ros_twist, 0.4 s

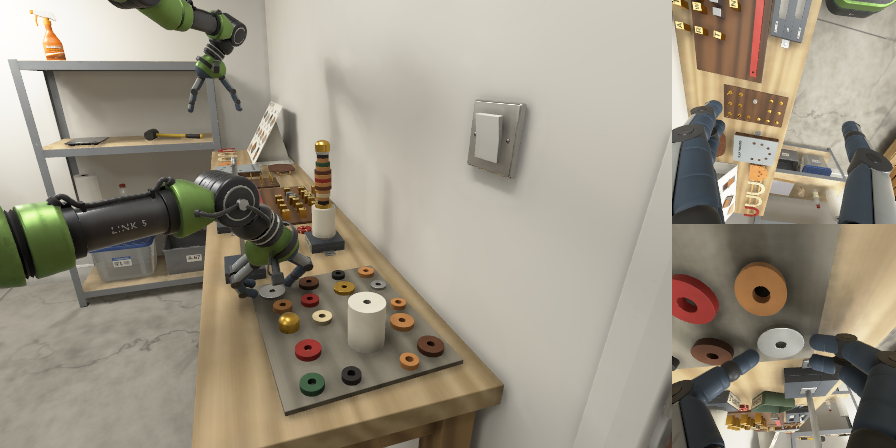R 516 11 16, 0 37 -93, -100 5 2, 49, tips 0 -33 130, 12 33 131, -12 32 131. L 533 707 297, 0 0 -100, -100 0 0, 126, tips 0 75 145, 12 -74 147, -12 -74 147. Base. Camera 385 -601 383, 37 86 -36, 92 -40 0

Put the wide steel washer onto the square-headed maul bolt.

right_twist: {linear: {x: -0.001, y: 0.000, z: -0.012}, angular: {x: 0.00, y: 0.00, z: 0.00}}
right_gripper: {position: 0.049}
right_thumb: {thumb_x: 0.000, thumb_y: 0.000, thumb_z: 0.000}
right_index: {index_x: 0.000, index_y: 0.000, index_z: 0.000}
right_middle: {middle_x: 0.000, middle_y: 0.000, middle_z: 0.000}
left_twist: {linear: {x: 0.000, y: 0.000, z: 0.000}, angular: {x: 0.00, y: 0.00, z: 0.00}}
left_gripper: {position: 0.126}
left_thumb: {thumb_x: 0.000, thumb_y: 0.000, thumb_z: 0.000}
left_index: {index_x: 0.000, index_y: 0.000, index_z: 0.000}
left_middle: {middle_x: 0.000, middle_y: 0.000, middle_z: 0.000}
cmd_vel: {linear: {x: 0.000, y: 0.000}, angular: {z: 0.000}}
